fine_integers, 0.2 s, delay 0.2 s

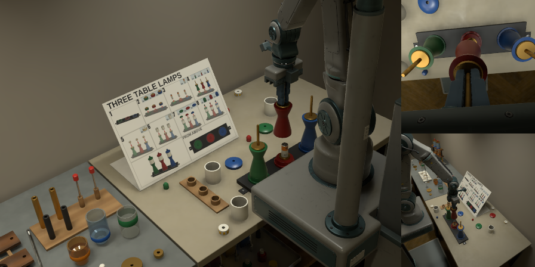R 357 -89 1039, 0 1 -100, -1 -100 -1, 8. Base. Camera -610 907 1899, 67 -47 -57, -62 -78 -7
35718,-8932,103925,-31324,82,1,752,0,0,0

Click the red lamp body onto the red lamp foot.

35336,-9675,100660,-31359,85,26,50,-6,0,1
